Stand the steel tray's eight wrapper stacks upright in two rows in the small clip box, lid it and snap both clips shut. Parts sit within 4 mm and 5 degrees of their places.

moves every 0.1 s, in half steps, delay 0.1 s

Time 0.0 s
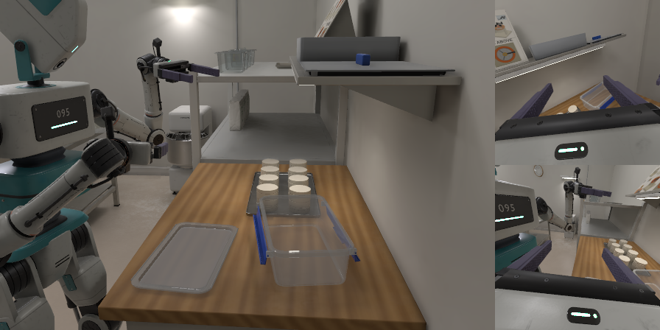C517 R429564507499515599600507499128e368597434 L466528595583513445444507417128e404591654

hold
B499500495
B495500484
B489500469
L498498498 B485501454
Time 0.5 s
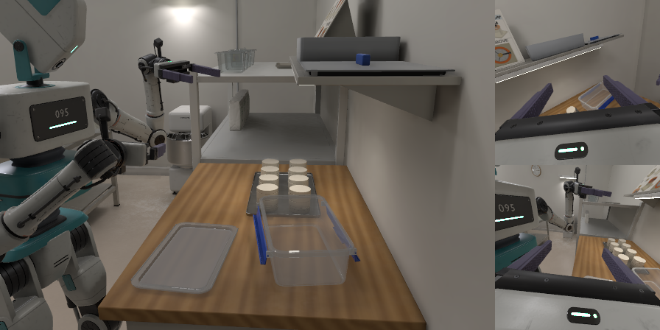C517 R426564504504515599600507495128e361597433 L466528590580513441440507420128e407591652

R496498498 L498498498 B481501442
R500500498 L500500498 B479501435
B478501432
B479502432
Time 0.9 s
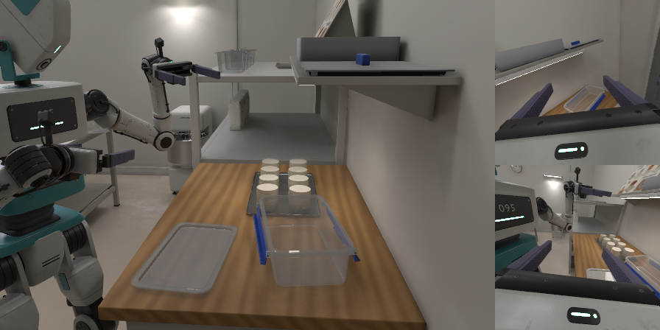C517 R407564490523515596597507476128e331597434 L464528567567513427426507433128e418590640

B480501437
B482501445
B486501457
B491501471
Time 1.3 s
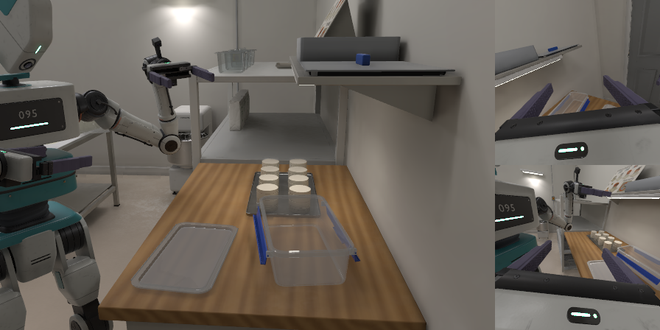C517 R390564482539515591591507459128e305597440 L458527548554513417416507446128e426590628

B496500487
R503500501 L504502503 B505500503
B516500519
R504502500 B528500533
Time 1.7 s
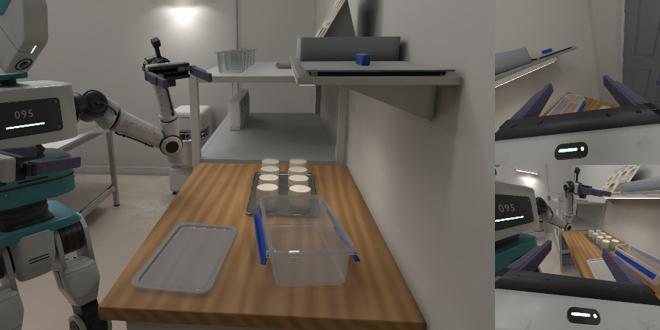C517 R391564482539515591591507459128e306597439 L460527548554512417416507446128e427591627

B540501546
R504502498 L502502499 B550503557
R504502500 L503502501 B556504564
B560504569
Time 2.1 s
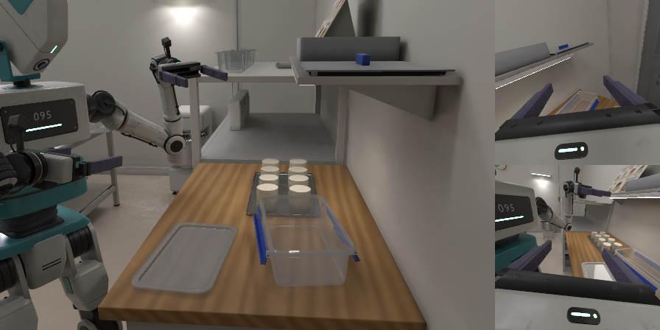C517 R419564482524515596597507475128e342597425 L476528558567513427426507433128e430591630

B561504571
B560504570
B556503566
B550503558
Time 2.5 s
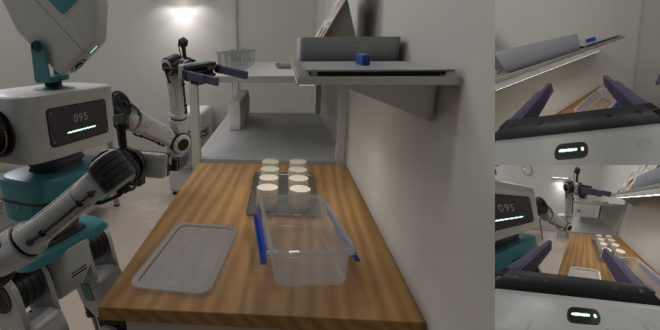C517 R454564489502515599600507497128e390597417 L493528576581513443442507419128e432591636

B541502547
R498498500 B530501535
L498498500 B517500521
hold
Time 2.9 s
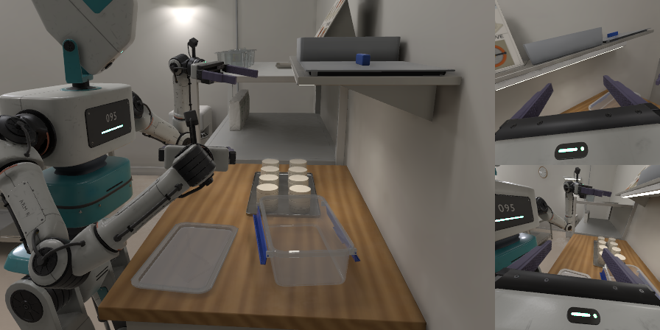C517 R472564495491515598599507508128e416597417 L500528586587513452451507413128e433591639

R496498498 L496498498
hold
hold
hold
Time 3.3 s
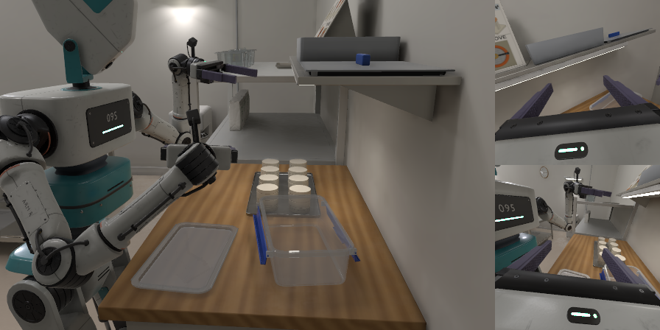C517 R471564495491515598599507508128e416597417 L500528586587513452451507413128e433591639

hold
R498500500
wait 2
R484516493492502501500 L518512495500500502500
R467536486484504501500 L537526487500498504500
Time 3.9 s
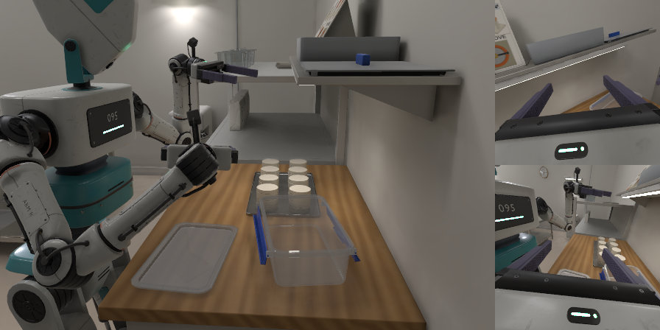C517 R470565495492516598599507507128e414597416 L500528586587513452451507413128e433591639

R447554476476508500500 L556542474502496504500
R434570469468510502500 L569554465502496506500
R428576465464510504500 L569562457501496508500
R428576465464508504500 L566566450501494508500
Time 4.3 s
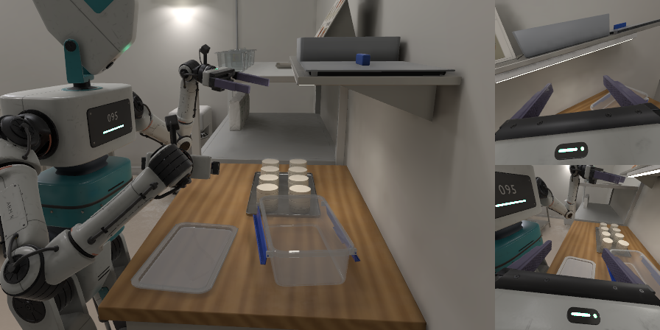C517 R458578489498536593600509499128e398596405 L514538579587517455453506412128e433593638

R426578463464508504500 L558568444501494510500
R426578463464510504500 L548568439501492514460e533496480
R426576463464508504500e410466468 L538564440505488520460e556488470
R428570463466508504500e416462474 L530564442506486528460e573482457
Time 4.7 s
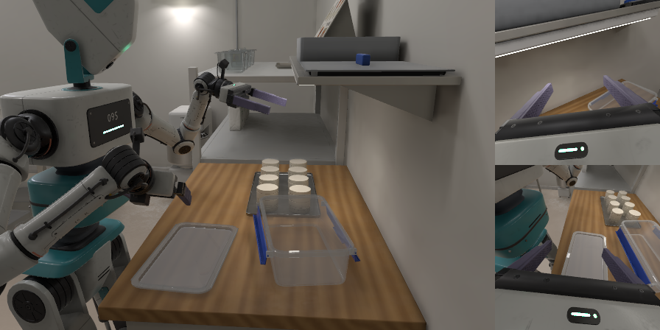C517 R442595480505560580599508488128e378589396 L526553567588527460458503409128e441592634

R444556470472506504500 L524566440506484532500
R461538479480504503500 L520566437506482532460
R481520489 L515566433506482532460
L509566426506484532460e564484414
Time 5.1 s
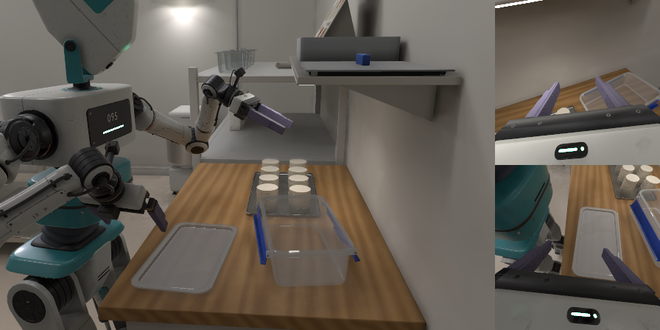C517 R432605475507574567598507482128e367583393 L532568554583549473470498405071e458589618

L503568422506484532460e557466428
L499568420506484530460e553454435
L494568417506484530479e547450435
L490568417506486530500e541450431
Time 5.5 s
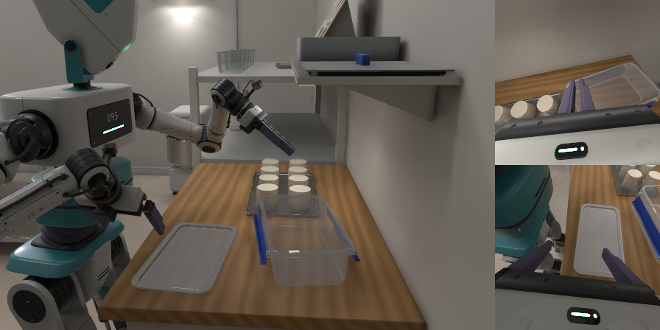C517 R431606474507574567598507482128e367583393 L533583537572568485484496401000e470580603

L488564417506486528500e535450426
L484564417504486528500e527454422
L482562415504486528500e522450419
L480558418504486528500e512462415
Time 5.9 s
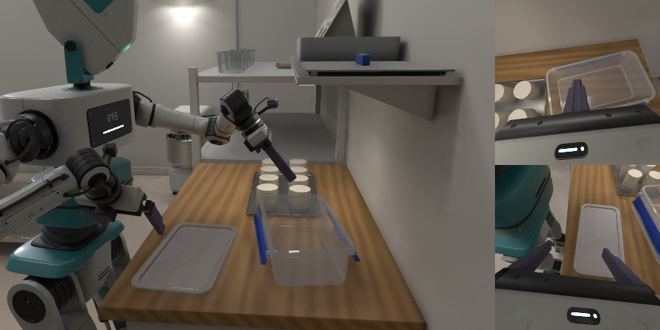C517 R431606474507574567598507482128e367583393 L530597518556583496496498400000e477569585

L482544437502488522500e503480424
L487532455501494516500e498494446
L494516478499498508500e496506474
Le498504494
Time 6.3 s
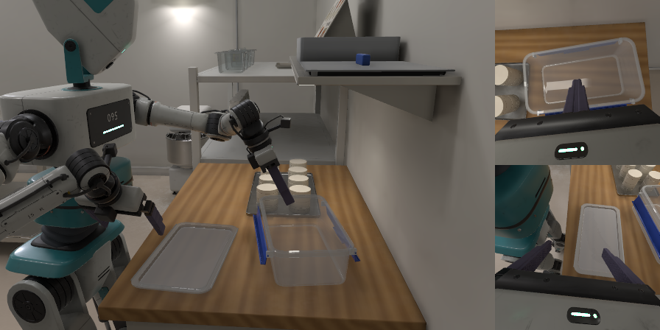C517 R431606474507574567598507482128e367583393 L527606506543590503505501400000e477566573

hold
hold
hold
L496514498499500510500
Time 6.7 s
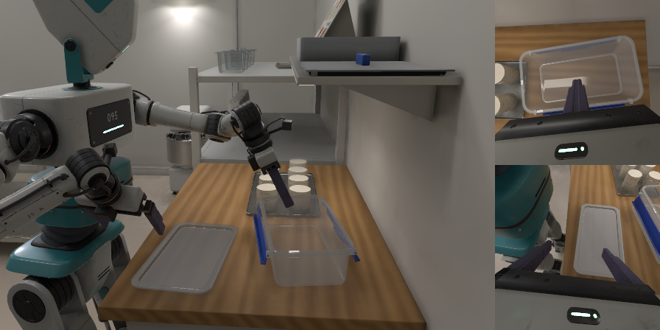C517 R431606474507574567598507482128e367583393 L527606506543590502505500400000e477566573

L492528499499500518500
L486542499498500526500
L482554501500500534500
L482560501499500538500
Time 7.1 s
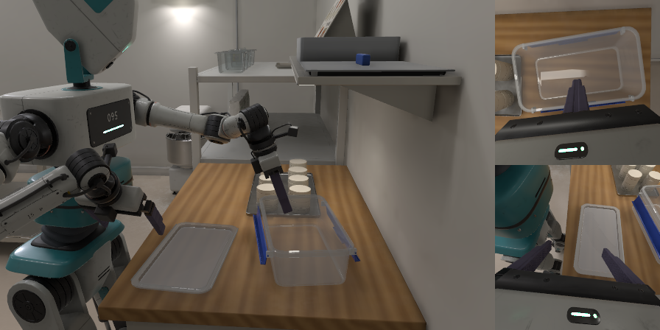C517 R431606474507574567598507482128e367583393 L525613505528596501505500400000e477568570

L482558499498500534500
L482556501498500524500
L480556501499500512500
L476546500
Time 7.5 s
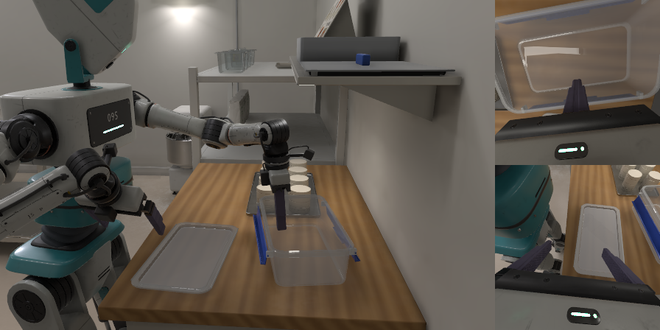C517 R431606474507574567598507482128e367583393 L521626505506600500505500400000e475572567

L470532500
L466516500
L464506500
L462502499
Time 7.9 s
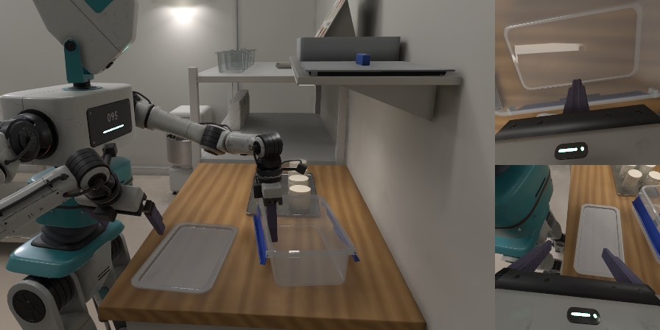C517 R431606474507574567598507482128e367583393 L514632505506600500505500400000e474577570

L464502500
L466500500
L472498500
L498490500
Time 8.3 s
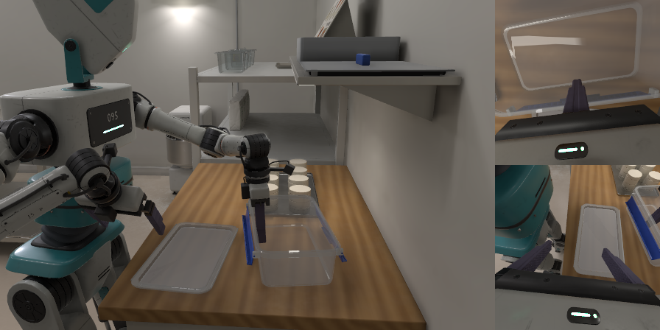C517 R431606474507574567598507482128e367583393 L507632505506600500505500400000e473579573

L524476500502500498500
L532446500501500492500
L528418500499500484500e518448505
L520410501500500474500e521434517
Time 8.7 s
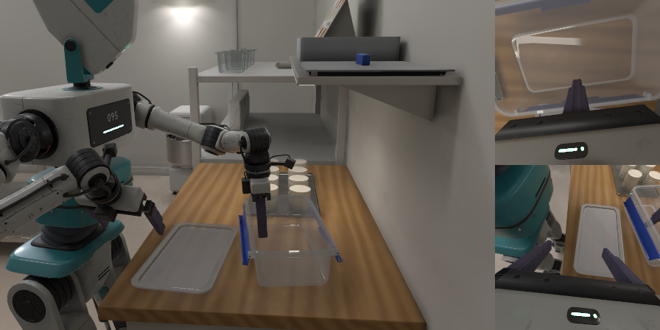C517 R431606474507574567598507482128e367583393 L511624505510600500505500400000e476572572

L514420501502500470500e517438517
L508440501502500476500e511450513
L504460500501500484500e505464510
L502480500e504476504
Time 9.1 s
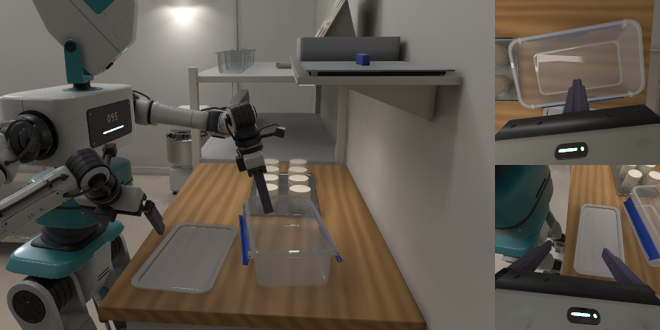C517 R431606474507574567598507482128e367583393 L513608505529596501505500400000e478561576

L500496500500500498500
hold
hold
hold
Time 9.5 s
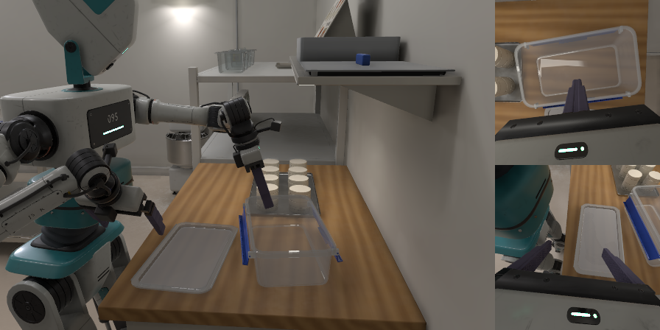C517 R431606474507574567598507482128e367583393 L514606505531595502505500400000e479560576

L500500500
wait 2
L507500521500500500540
L513498547500502498540
L521498574500502498540
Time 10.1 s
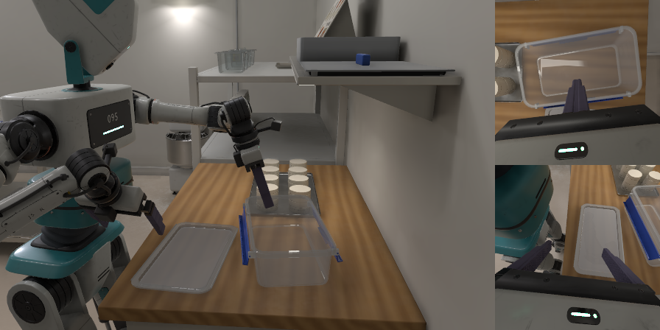C517 R431606474507574567598507482128e367583393 L514606508531595502504500400000e479560581

L526498592500502496540
L527498602500502496540
L529496604500502496538
L529498604500500496500
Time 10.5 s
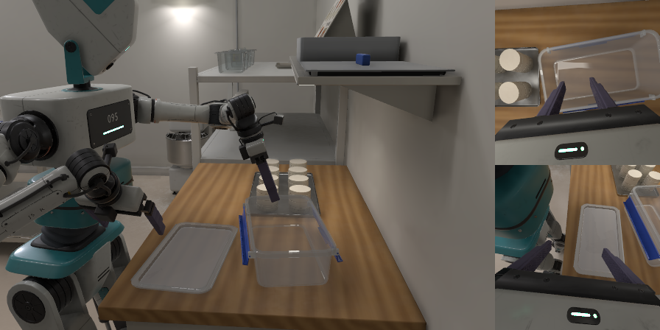C517 R431606474507574567598507482128e367583393 L520606529534594501503500400082e476561601

L529498604500500496500
L529496604500502496500
L529496604500502496500
L529498604500502496500
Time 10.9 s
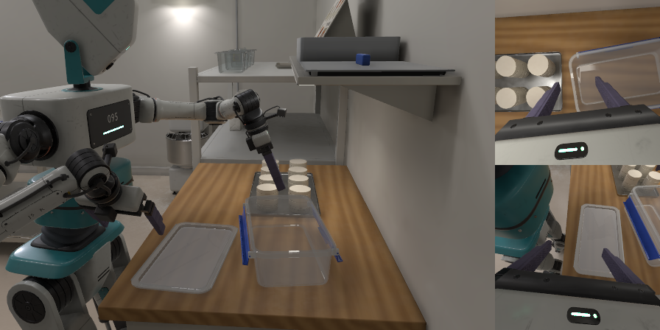C517 R431606474507574567598507482128e367583393 L525605552538593500501499400089e468561620

L529498602500502496500
L529496604500502496500
L529496604
L529498604500500496500
